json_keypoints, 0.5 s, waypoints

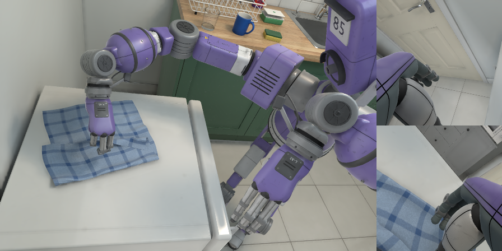R 571 -436 904, 11 -7 -99, 51 86 -1, 59, tips 15 -8 124, 23 67 126, 7 66 126, -10 40 66. L 531 -34 1069, 0 0 -100, -100 0 0, 96, tips 15 12 123, 21 -106 124, 4 -106 125, -13 -107 122. Camera 872 -68 1510, -64 -29 -71, -59 77 23
{"right": {"points": [558.7, -427.2, 1023.5, 551.2, -469.8, 904.7, 591.7, -401.6, 904.2], "thumb": [15.2, -8.1, 124.3], "index": [23.4, 66.8, 125.6], "middle": [6.6, 65.8, 125.8], "ring": [-10.1, 40.3, 66.1]}, "left": {"points": [530.9, -34.0, 1188.9, 472.8, -34.1, 1069.0, 588.8, -34.0, 1068.9], "thumb": [15.0, 12.0, 123.1], "index": [21.1, -105.7, 124.2], "middle": [4.0, -106.2, 125.3], "ring": [-12.6, -106.9, 121.5]}}

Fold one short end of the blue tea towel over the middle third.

{"right": {"points": [526.8, -397.7, 1017.3, 515.5, -427.8, 897.7, 549.1, -376.6, 897.4], "thumb": [15.3, 5.7, 124.8], "index": [23.4, 60.9, 125.3], "middle": [6.6, 61.8, 125.6], "ring": [-10.1, 40.3, 66.0]}, "left": {"points": [530.9, -34.0, 1188.8, 472.9, -34.0, 1068.8, 588.9, -33.9, 1068.8]}}
